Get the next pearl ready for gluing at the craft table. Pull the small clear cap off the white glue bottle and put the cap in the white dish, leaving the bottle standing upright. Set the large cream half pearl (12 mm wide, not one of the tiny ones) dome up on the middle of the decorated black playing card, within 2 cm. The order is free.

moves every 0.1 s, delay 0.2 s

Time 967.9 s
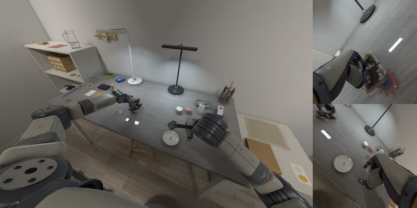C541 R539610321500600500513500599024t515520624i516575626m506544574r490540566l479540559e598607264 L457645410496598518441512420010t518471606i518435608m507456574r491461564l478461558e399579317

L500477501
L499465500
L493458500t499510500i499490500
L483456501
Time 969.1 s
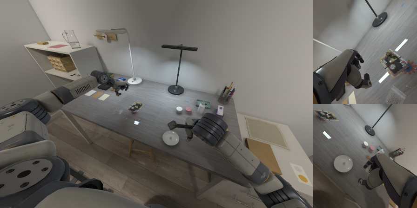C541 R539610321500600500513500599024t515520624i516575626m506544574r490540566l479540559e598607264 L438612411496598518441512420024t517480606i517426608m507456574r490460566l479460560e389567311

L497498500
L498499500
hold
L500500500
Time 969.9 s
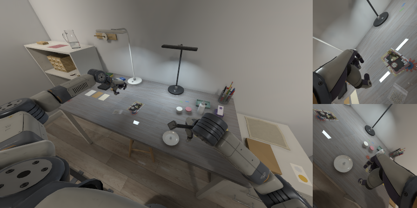C541 R539610321500600500513500599024t515520624i516575626m506544574r490540566l479540559e598607264 L436610411496598518441512420024t517480606i517426608m507456574r490460566l479460560e388566310

hold
hold
hold
hold
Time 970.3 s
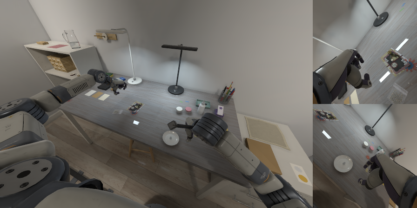C541 R539610321500600500513500599024t515520624i516575626m506544574r490540566l479540559e598607264 L436610411496598518441512420024t517480606i517426608m507456574r490460566l479460560e388566310

done
